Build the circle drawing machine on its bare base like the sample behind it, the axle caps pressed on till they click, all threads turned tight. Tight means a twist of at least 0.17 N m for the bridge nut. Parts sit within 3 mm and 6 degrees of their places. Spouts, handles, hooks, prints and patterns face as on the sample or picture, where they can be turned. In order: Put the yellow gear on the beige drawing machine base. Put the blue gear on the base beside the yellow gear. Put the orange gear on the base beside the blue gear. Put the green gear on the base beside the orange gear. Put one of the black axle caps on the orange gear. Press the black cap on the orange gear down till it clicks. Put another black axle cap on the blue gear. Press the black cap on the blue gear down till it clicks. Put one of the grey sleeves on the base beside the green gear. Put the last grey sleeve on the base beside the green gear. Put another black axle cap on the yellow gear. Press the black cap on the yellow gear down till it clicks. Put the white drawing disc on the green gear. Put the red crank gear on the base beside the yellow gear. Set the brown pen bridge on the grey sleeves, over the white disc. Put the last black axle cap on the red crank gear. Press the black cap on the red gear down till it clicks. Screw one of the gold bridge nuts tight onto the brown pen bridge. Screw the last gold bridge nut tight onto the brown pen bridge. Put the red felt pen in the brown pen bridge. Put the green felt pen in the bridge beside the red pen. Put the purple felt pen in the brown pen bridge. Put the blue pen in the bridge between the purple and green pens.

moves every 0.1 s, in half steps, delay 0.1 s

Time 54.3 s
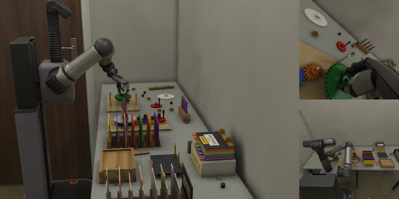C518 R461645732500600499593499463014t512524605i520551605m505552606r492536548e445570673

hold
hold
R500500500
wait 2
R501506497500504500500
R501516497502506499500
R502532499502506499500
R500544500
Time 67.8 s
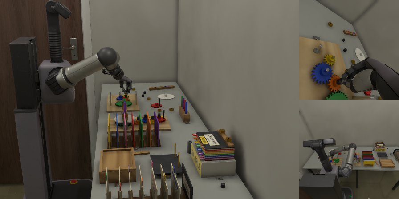C518 R464647748500600499580500560000t513536603i520545605m505545604r492534553e450579662

R513474520500496500500i500513500
R532478546500490500500t500492500
R551492572500484500500
R566508591500478500500
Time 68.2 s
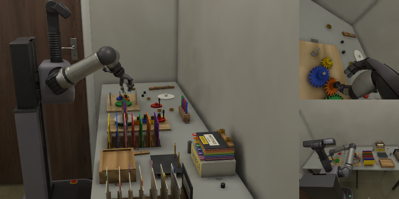C518 R466644750500600499579500561028t513519604i520560605m505560605r492534556e449578664

R573520601500476500500
R575526604502476499500
R574530602502478499500
R570534597502478499500
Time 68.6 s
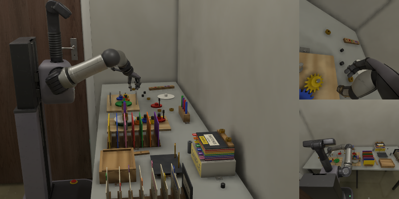C518 R477646765499600499571501571030t513518604i520561605m505560605r492534556e453584676

R557538580502482499500
R539540556502488499500
R521532529
R509520513
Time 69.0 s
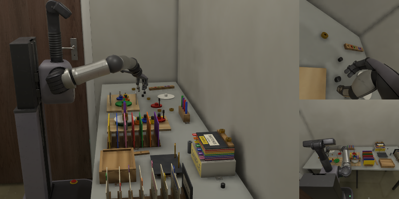C518 R487652779499600499563501578030t513518604i520561605m505560605r492534556e454594689

hold
R498502501499498498500
hold
hold
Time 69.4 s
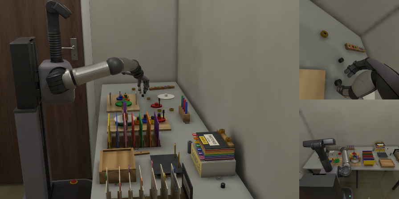C518 R488655781500600500562500578030t513518604i520561605m505560605r492534556e454596691

R498500501500500500500
R500500500
R500502500t500505500i500496500m500496500
R499510498t500506500i500495500m500495500
R498522497i500495500m500495500
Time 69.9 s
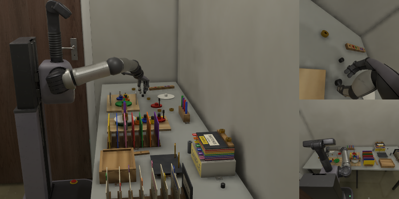C518 R488655781500600499562501579026t513520604i520559605m505558605r492534556e454596691

R496530498501500502500t500504500i500495500m500495500
R497532499t500504500i500495500m500495500
R498522501i500495500m500495500
Rt500504500i500495500m500495500
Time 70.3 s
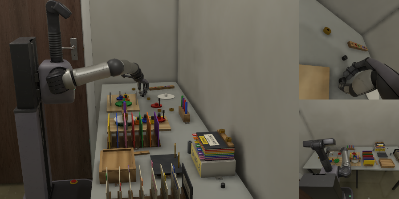C518 R488660780499600500562501579014t513526604i520553605m505552605r492534556e454598691

Rt500504500i500495500m500495500
Rt500499500i500494500m499500500
Rt500503499i500499499m500499499
Rt500508498i499498499m500497499r500500499
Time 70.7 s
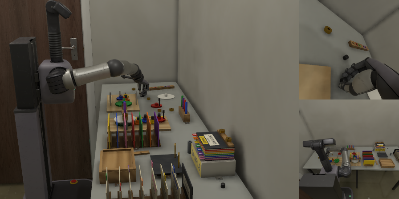C518 R488661780499600500562501578010t513526605i520548606m505549606r492534556e455599691

R499494498m500497499r500500497
R497480499m500496499
R486460490500504500500i499497499
R465442475500508500500i499496498r500500498
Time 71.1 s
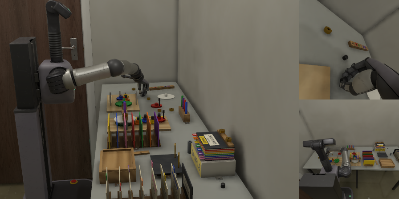C518 R488659780499600500562501578009t513528605i520549606m505549606r492534553e455598691

R441434457502514499500r500500498
R420436440501518497500
R405446428500522500500t501507498i500497499m499496498r500500498
R398454423500524500500t501508497r500500498e480430432
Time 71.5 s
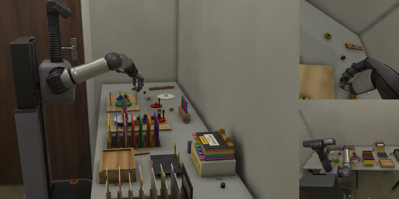C518 R479650773500600500568500574009t513527605i519548605m506549606r492534551e454589684

R396464420500524500500t501509497m500495497e479440438
R397474422500524500500t501509497i499496499r500501498
R411492433500522500500m500495498
R436510453498516501500
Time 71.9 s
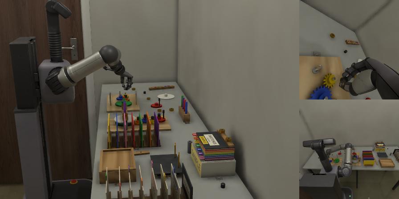C518 R462644761500600501577499564008t514528604i520549605m506549605r492534549e450578674

R464520473
R483516489498504501500r500501499
hold
hold
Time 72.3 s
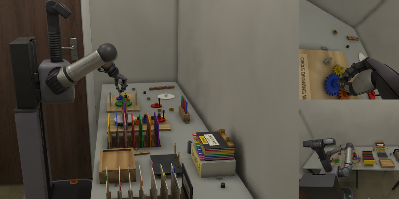C518 R456646756500600500580500560008t514528604i520549605m505549605r492535548e449576671

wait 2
R500506500
R500514500
R497524499
R497528499
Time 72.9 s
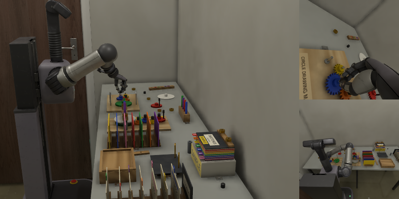C518 R456647756500600500580500560008t514528604i520549605m505549605r492536547e449576672

R498522501
hold
R498504501
hold
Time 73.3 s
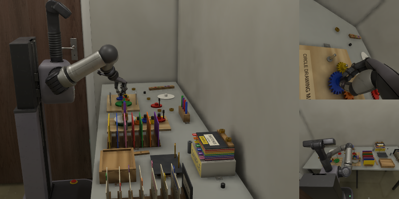C518 R456651756500600500580500560008t514528604i520549605m505549605r492536547e450578673

hold
Rt500504499i500498499m500497499
R498498501t500499500i500499500m500499500
R498496501t500498500i500502500m500502500
R498494501t500497500i500503500m500503500
R500484500t500497500i500504500m500504500
